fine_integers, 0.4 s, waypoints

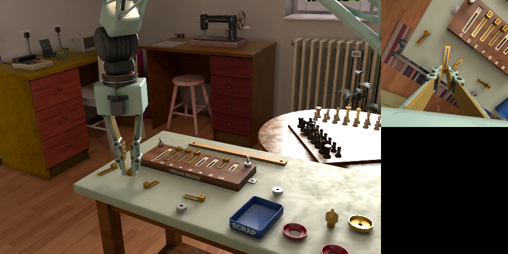R 814 -326 834, 0 0 -100, -88 -47 0, 15. Base. Camera 147 381 1326, 51 -78 -37, -85 -53 -4
81365,-32613,83382,-26863,16198,28,1494,0,0,0

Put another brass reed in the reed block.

81933,-37732,83923,-30538,7395,-18,817,2,-1,1
